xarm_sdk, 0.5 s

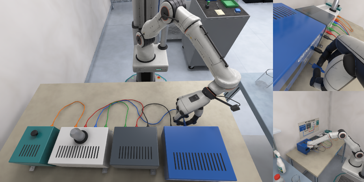R 694 197 896, 29 -7 -96, 12 -99 11, 0, tips 28 52 154, 26 80 157, 9 64 89, -14 61 80, -32 59 72. Base. Camera 955 -2 1564, -58 -7 -81, -3 100 -6
arm.set_servo_cartesian([693.6, 196.6, 895.7, 173.5, -15.9, 8.5])
arm.set_gripper_position(0)
arm.move_thumb(28.3, 52.1, 154.0)
arm.move_index(25.7, 80.0, 157.0)
arm.move_middle(9.5, 63.6, 89.2)
arm.move_ring(-14.1, 60.7, 79.5)
arm.move_little(-31.7, 59.0, 71.9)
base.move(0.0, 0.0, 0.0)

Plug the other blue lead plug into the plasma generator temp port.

arm.set_servo_cartesian([701.0, 196.5, 895.7, 173.8, -15.7, 8.7])
arm.set_gripper_position(3)
arm.move_thumb(29.3, 70.1, 145.0)
arm.move_index(29.0, 64.1, 147.2)
arm.move_middle(9.4, 63.6, 89.5)
arm.move_ring(-14.3, 60.7, 80.0)
arm.move_little(-31.2, 59.1, 71.7)
